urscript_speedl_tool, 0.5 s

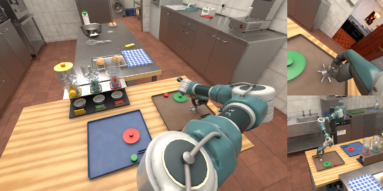R 340 611 596, 15 99 5, 94 -15 31, 11, tips 15 30 124, 24 58 126, 6 55 125, -10 40 66, -22 39 59. Base. Head -71 42. Camera 674, 0 67 74, 100 0 0

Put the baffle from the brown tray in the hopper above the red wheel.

speedl(in_tool([0.001, 0.000, 0.000, 0.00, 0.00, 0.00]), a=5)
rq_move(213)
set_thumb([0.000, 0.006, 0.000])
set_index([0.000, 0.007, 0.000])
set_middle([0.000, 0.011, 0.002])
set_ring([0.000, 0.000, 0.000])
set_little([0.000, 0.000, 0.000])
set_base([0.000, 0.000, 0.000])
set_head([0.00, 0.00])
